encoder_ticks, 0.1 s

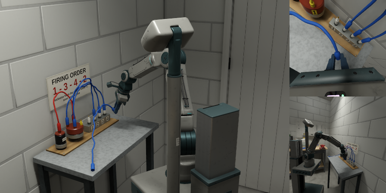R joints 26 25 35 100 -1 38 -69, 625 66 132, 32 25 -91, 92 -31 24, 16. Torso joints 453. Base. Camera -1043 820 850, 82 -47 -33, -50 -87 -2
2339,2338,2443,3191,2033,2477,1263,16,453,0,0,2048

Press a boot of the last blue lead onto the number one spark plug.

2367,2360,2500,3199,2152,2402,1298,0,453,0,0,2048
